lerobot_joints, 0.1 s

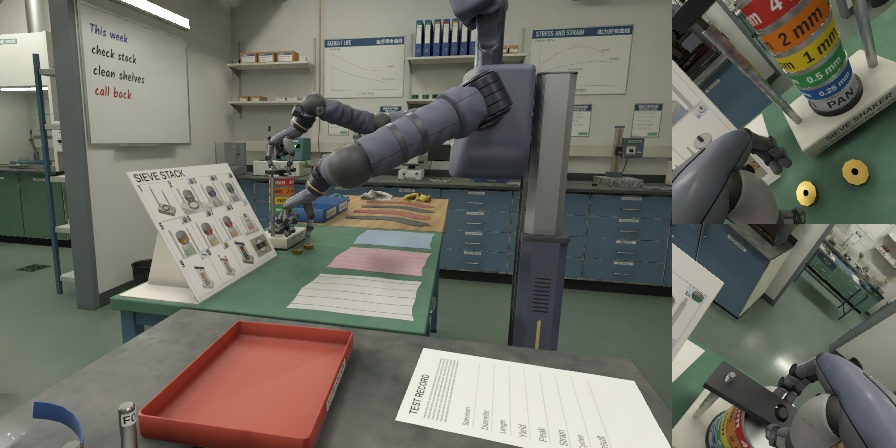R joints 82 21 -75 84 -132 83 -118, 652 -54 1065, 1 0 -100, 100 -3 1, 27, tips 15 25 125, 24 66 125, 7 66 125, -10 43 56, -22 42 51. L joints 61 29 -82 102 28 -77 75, 554 67 887, 0 0 -100, -100 1 0, 45, tips 15 -17 125, 24 -77 126, 6 -77 125, -10 -41 66, -21 -39 59. Torso joints 741. Base. Camera 117 1311 1150, 25 -95 -18, -97 -25 1
{"right_j1.pos": 82.1, "right_j2.pos": 21.0, "right_j3.pos": -75.2, "right_j4.pos": 84.4, "right_j5.pos": -131.9, "right_j6.pos": 83.1, "right_j7.pos": -118.0, "right_grip.pos": 28, "right_thumb_x.pos": 14.7, "right_thumb_y.pos": 24.5, "right_thumb_z.pos": 124.6, "right_index_x.pos": 23.8, "right_index_y.pos": 65.8, "right_index_z.pos": 125.2, "right_middle_x.pos": 6.6, "right_middle_y.pos": 66.4, "right_middle_z.pos": 125.4, "right_ring_x.pos": -9.9, "right_ring_y.pos": 43.3, "right_ring_z.pos": 55.6, "right_little_x.pos": -21.8, "right_little_y.pos": 42.0, "right_little_z.pos": 50.8, "left_j1.pos": 60.8, "left_j2.pos": 29.4, "left_j3.pos": -81.9, "left_j4.pos": 101.8, "left_j5.pos": 28.4, "left_j6.pos": -77.2, "left_j7.pos": 75.1, "left_grip.pos": 47, "left_thumb_x.pos": 14.9, "left_thumb_y.pos": -16.7, "left_thumb_z.pos": 124.8, "left_index_x.pos": 23.6, "left_index_y.pos": -76.9, "left_index_z.pos": 125.6, "left_middle_x.pos": 6.3, "left_middle_y.pos": -76.9, "left_middle_z.pos": 125.2, "left_ring_x.pos": -10.1, "left_ring_y.pos": -40.7, "left_ring_z.pos": 66.2, "left_little_x.pos": -21.1, "left_little_y.pos": -39.4, "left_little_z.pos": 59.3, "t1.pos": 740.9, "forward.pos": 0.0, "left.pos": 0.0, "turn_left.pos": 0.0}

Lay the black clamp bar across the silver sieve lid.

{"right_j1.pos": 81.7, "right_j2.pos": 21.1, "right_j3.pos": -75.5, "right_j4.pos": 84.4, "right_j5.pos": -132.2, "right_j6.pos": 82.7, "right_j7.pos": -117.8, "right_grip.pos": 12, "right_thumb_x.pos": 16.0, "right_thumb_y.pos": 45.6, "right_thumb_z.pos": 118.6, "right_index_x.pos": 22.1, "right_index_y.pos": 55.2, "right_index_z.pos": 122.1, "right_middle_x.pos": 6.0, "right_middle_y.pos": 55.5, "right_middle_z.pos": 121.4, "right_ring_x.pos": -9.7, "right_ring_y.pos": 42.7, "right_ring_z.pos": 55.8, "right_little_x.pos": -21.2, "right_little_y.pos": 41.3, "right_little_z.pos": 51.0, "left_j1.pos": 60.8, "left_j2.pos": 29.4, "left_j3.pos": -81.9, "left_j4.pos": 101.8, "left_j5.pos": 28.4, "left_j6.pos": -77.2, "left_j7.pos": 75.1, "left_grip.pos": 47, "left_thumb_x.pos": 14.8, "left_thumb_y.pos": -16.8, "left_thumb_z.pos": 124.8, "left_index_x.pos": 23.4, "left_index_y.pos": -77.1, "left_index_z.pos": 125.7, "left_middle_x.pos": 6.1, "left_middle_y.pos": -77.5, "left_middle_z.pos": 125.1, "left_ring_x.pos": -10.2, "left_ring_y.pos": -40.7, "left_ring_z.pos": 65.8, "left_little_x.pos": -21.4, "left_little_y.pos": -39.4, "left_little_z.pos": 58.6, "t1.pos": 741.0, "forward.pos": 0.0, "left.pos": 0.0, "turn_left.pos": 0.0}
